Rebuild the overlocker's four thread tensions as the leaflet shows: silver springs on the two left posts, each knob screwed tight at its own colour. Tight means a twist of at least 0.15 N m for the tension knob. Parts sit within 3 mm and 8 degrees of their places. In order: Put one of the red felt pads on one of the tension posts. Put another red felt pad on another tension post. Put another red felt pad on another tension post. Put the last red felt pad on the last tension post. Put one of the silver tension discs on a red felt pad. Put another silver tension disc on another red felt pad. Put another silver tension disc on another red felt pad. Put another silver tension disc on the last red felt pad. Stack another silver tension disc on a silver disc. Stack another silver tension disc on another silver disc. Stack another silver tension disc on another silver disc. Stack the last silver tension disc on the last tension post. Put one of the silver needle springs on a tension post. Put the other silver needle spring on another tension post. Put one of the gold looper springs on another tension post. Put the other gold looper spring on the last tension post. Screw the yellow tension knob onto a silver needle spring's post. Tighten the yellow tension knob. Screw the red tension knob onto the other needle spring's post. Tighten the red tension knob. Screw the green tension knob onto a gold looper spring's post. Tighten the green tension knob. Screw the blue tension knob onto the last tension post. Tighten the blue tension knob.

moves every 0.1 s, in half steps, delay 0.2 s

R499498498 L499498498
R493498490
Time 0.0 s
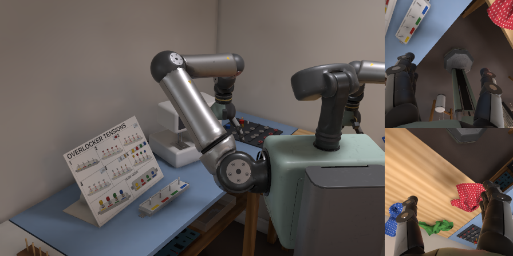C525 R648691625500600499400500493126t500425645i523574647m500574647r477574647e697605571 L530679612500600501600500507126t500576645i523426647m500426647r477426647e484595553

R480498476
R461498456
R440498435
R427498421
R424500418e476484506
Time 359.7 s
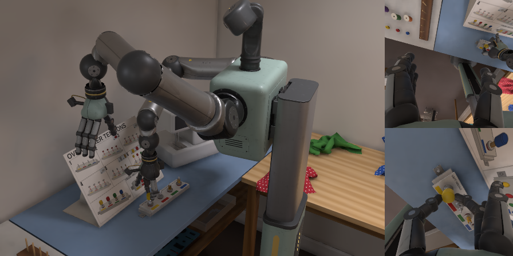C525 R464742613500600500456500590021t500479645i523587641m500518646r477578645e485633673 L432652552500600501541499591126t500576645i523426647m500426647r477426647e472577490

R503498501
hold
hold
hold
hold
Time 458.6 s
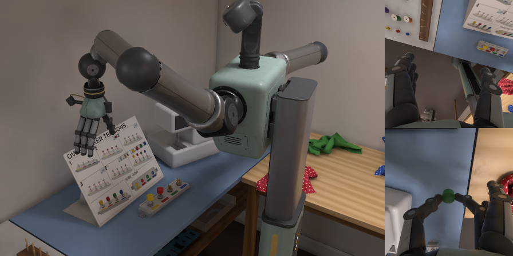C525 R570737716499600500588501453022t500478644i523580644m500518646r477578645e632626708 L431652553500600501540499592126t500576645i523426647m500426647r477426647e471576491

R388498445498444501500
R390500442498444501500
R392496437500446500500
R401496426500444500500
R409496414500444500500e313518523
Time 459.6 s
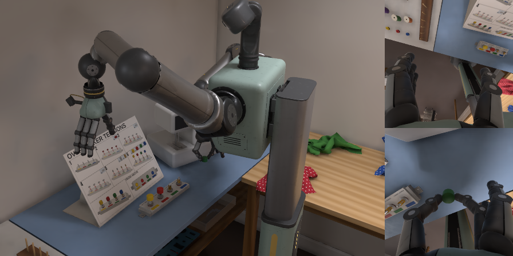C525 R517736674500600500584500554022t500478644i523580644m500518646r477578645e548637735 L431653553500600501540500592126t500576645i523426647m500426647r477426647e471577491

R417494408498444501500e368474417
R419496413499446503500e387470415
R423496423501452502500
R437504434498462501500
R454514451498472501500
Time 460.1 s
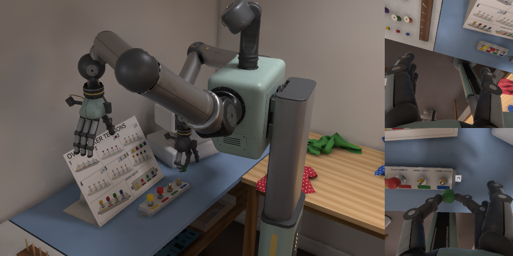C525 R494733650500600500545500589022t500478644i523580644m500518646r477578645e508630714 L431652553500600501540499592126t500576645i523426647m500426647r477426647e471576491

R471518469498482501500
R487520486
R499516498501498502500
R503508501
hold
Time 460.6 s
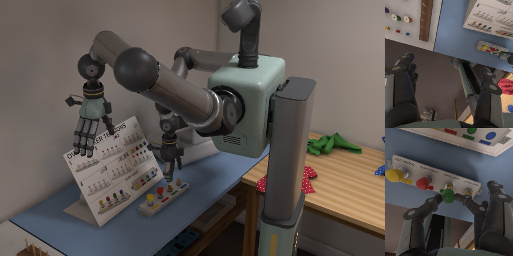C525 R482737637501600499523500597022t500478644i523580644m500518646r477578645e497633701 L431652553500600501540499592126t500576645i523426647m500426647r477426647e471576491

hold
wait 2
R503500503
R504500505
hold
hold
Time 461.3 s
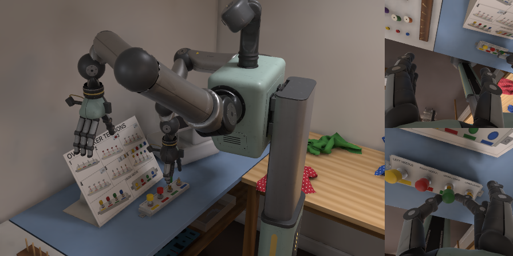C525 R482738638500600500523500597022t500478644i523580644m500518646r477578645e497633701 L431652553500600501540499592126t500576645i523426647m500426647r477426647e471576490

hold
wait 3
R502500499
R502504499
R504506498
R504506500
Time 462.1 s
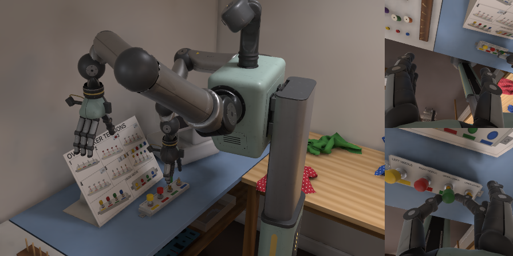C525 R482738638500600500523500597022t500478644i523580644m500518646r477578645e497634701 L431652553500600501540499592126t500576645i523426647m500426647r477426647e471576490

R503506501
R503506501
R503504501
R503504501
R503504501
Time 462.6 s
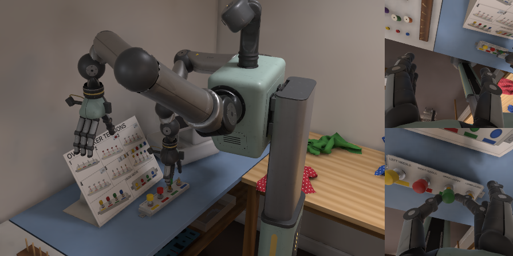C525 R482740638500600500523500597022t500478644i523580644m500518646r477578645e497635701 L431652553500600501540499592126t500576645i523426647m500426647r477426647e471576490

R503504501
R503504501
hold
R503502501
R503504501
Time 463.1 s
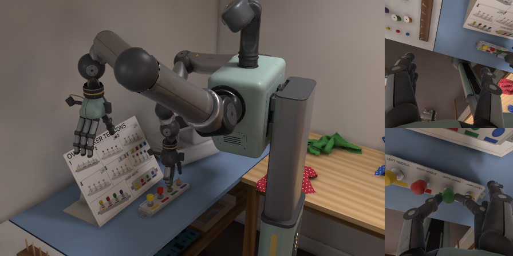C525 R482742638500600500523500597022t500478644i523580644m500518646r477578645e497636701 L431652553500600501540499592126t500576645i523426647m500426647r477426647e471576490

hold
R503498501
hold
hold
hold
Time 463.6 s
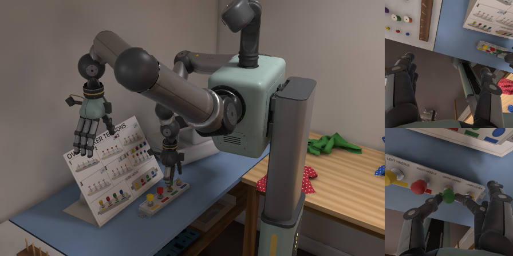C525 R482742638500600500523500597021t500479644i523580644m500518646r477578645e497636701 L431652553500600501540499592126t500576645i523426647m500426647r477426647e471576491

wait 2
R503500501500546500500t500510497i500499500m500485496
R503500501500592500500t500513496m500482494
R503500501500608500500i500499500
R503500501500610500500i500498501m500481493e504512505
R502500499498610501500e499498498
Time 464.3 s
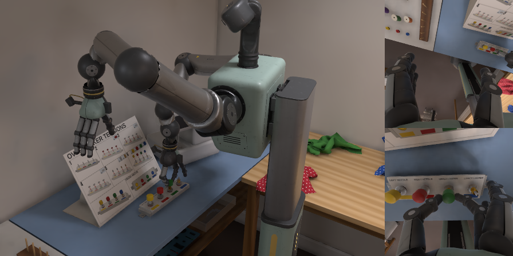C525 R482742637500600500570500571021t500479644i523579645m500517647r477578645e498640702 L431652553500600501540499592126t500576645i523426647m500426647r477426647e471576490

R502500499500610500500
R501500502500610500500e502508499
R501500502498610501500e497490499
R501500502498610501500
R503500501500610500500e500504500
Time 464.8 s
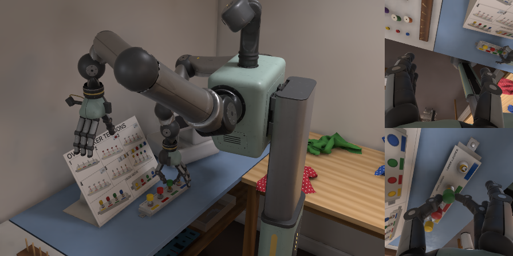C525 R482742637500600500597500475021t500479644i523577645m500518647r477578645e498640702 L431652553500600501540499592126t500576645i523426647m500426647r477426647e471576490

R501500502500610500500e496496495
R501500502500608500500e499502498
R501500502500612500500e501504502
R503500501498612501500e497492499
R503500501498610501500
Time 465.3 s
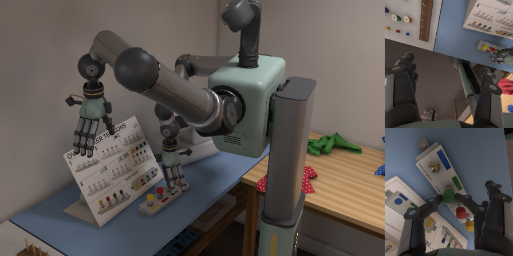C525 R482742637500600500527500404021t500480644i523577645m500518647r477578645e498640702 L431652553500600501540499592126t500576645i523426647m500426647r477426647e471576491

R501500502500608500500e498502496
R501500502500610500500e497496499
R503500501500612500500e501504502
R503500501498610501500e501498502
R503502503498608501500e500496500
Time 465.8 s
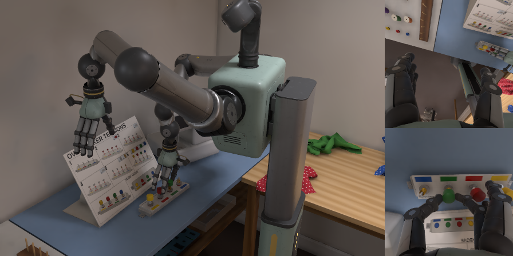C525 R482742637500600501438500421021t500479644i523577646m500518647r477578645e498639701 L431652553500600501540499592126t500576645i523426647m500426647r477426647e471576491

R503500503500608500500
R503500501499604498500e506518504
R503500501498566501500
R503500501
R503500501500502500500
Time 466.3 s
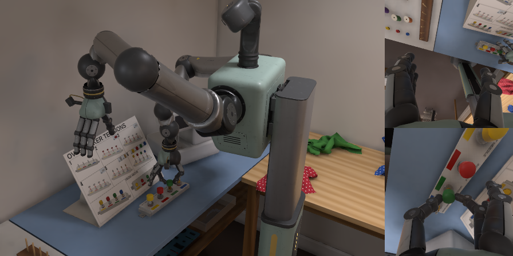C525 R482742638501600500400501507021t500479644i523578645m500518647r477578645e498641702 L431652553500600501540499592126t500576645i523426647m500426647r477426647e471576491

hold
hold
R503500501500498500500t500509497m500485495
R503500501500494500500t500503499m500495498
R503500501500486500500t500499500m500501500
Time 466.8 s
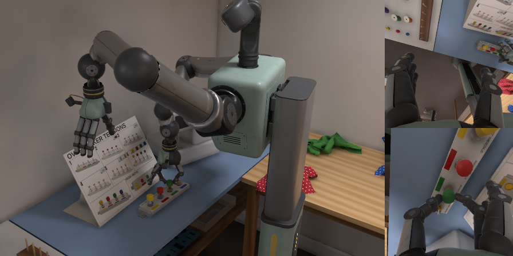C525 R482742638500600500401500511021t500479644i523578645m500518647r477578645e499642702 L431652553500600501540499592126t500576645i523426647m500426647r477426647e471576490

R503500501500470500500
R503500501500434500500t500499500e494484496
R502500499500402500500t500499500m500501500
R502500499501386502500t500497500m500503500
R503498501501384502500t500496500m500504500e490472492
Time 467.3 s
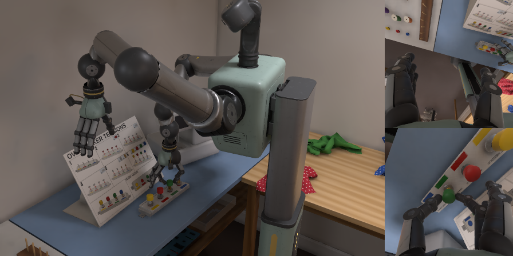C525 R482742638501600501404501473024t500478644i523578645m500520647r477578645e498640701 L431652553500600501540499592126t500576645i523426647m500426647r477426647e471576490

R504498500500384500500t500496500
R503498501500384500500t500498500i500502499r500503499
R503498501500384500500t500501500i500513493r500513493e492474493
R503500501500384500500t500501500i500514492r500509495
R503500501500382500500i500514492r500515490
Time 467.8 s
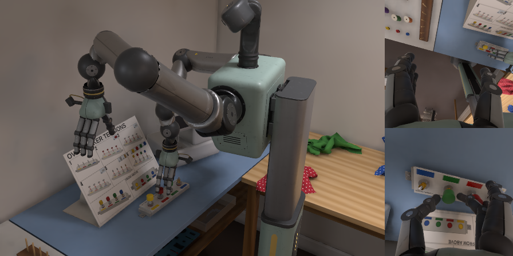C525 R482742637500600500480500402032t500474645i523579645m500524647r477580644e496634699 L431652553500600501540499592126t500576645i523426647m500426647r477426647e471576490

R503498501500384500500i500513491r500511492e490470487
R503498501501386502500i500510492m500500499r500512491
R503498501501384502500
R503498501500382500500i500504496r500505496e490470483
R503498501500382500500i500504496
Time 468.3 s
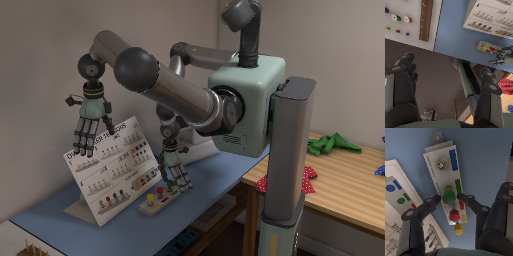C525 R482742637500600500578500438031t500475645i523599633m500524647r477599632e493626696 L431652553500600501540499592126t500576645i523426647m500426647r477426647e471576490

R503500501501384502500i500504496e494484487
R503500501501384502500e499498498
R503498501500384500500i500506494e502500504
R503498501500384500500e501502502
R503500501500384500500e501504502
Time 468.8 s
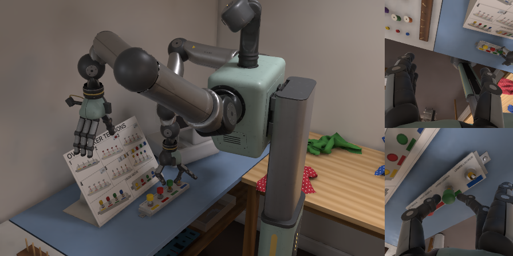C525 R482742637500600500585500553032t500475645i523598633m500524646r477602629e491620693 L431652553500600501540499592126t500576645i523426647m500426647r477426647e471576490

R501498502501384502500i500504496e502504504
R502498499501384502500e500504500
R504500498500382500500e499506498
R503498501500384500500e501502502
R503498503500386500500e501502502
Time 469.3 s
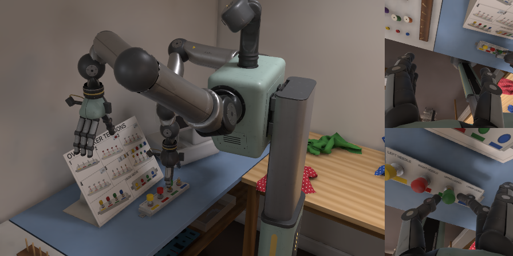C525 R482742637500600500502500600032t500475645i523599633m500524646r477602629e491621693 L431653553500600501540499592126t500576645i523426647m500426647r477426647e471576490

R503500501501382502500i500504496
R503500501501392502500
R503498501500432500500
hold
Ri500504496
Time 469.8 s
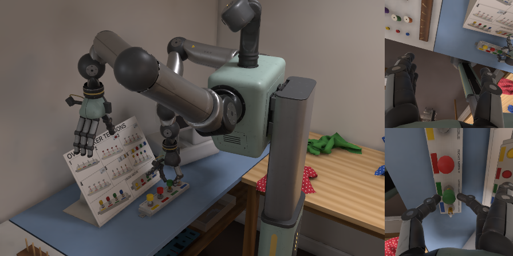C525 R482742638500600500415500553032t500475645i523598633m500524646r477602629e491619691 L431652553500600501540499592126t500576645i523426647m500426647r477426647e471576490

hold
Rt500501500m500499500
Rt500504500i500505496m500496500
hold
Rt500504500m500496500
Rt500504500m500496500
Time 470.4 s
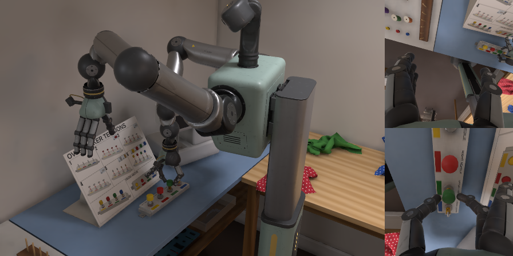C525 R482742638501600500413500550028t500476645i523599632m500522646r477602629e490618691 L431652553500600501540499592126t500576645i523426647m500426647r477426647e471576490

Rt500499500m500496500
Rt500502500i500501499m500496499
Rt500507498i500498501m500489496r500498502
Rt500512496i500495504m500483493r500494505
Rt500512496i500493506m500482493r500492506
R502498499500506500500t500513496i500494504m500481493r500493506
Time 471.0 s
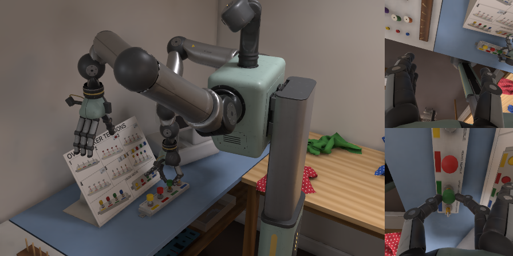C525 R482742638501600500413501550022t500479645i523599632m500519646r477602630e490618691 L431652553500600501540499592126t500576645i523426647m500426647r477426647e471576490

R502498499500546500500i500496503m500482493r500494505
R502498499500588500500i500497502r500493504
R503498501500608500500i500495503
R503498501500610500500i500497502
R502498499501610502500i500497502
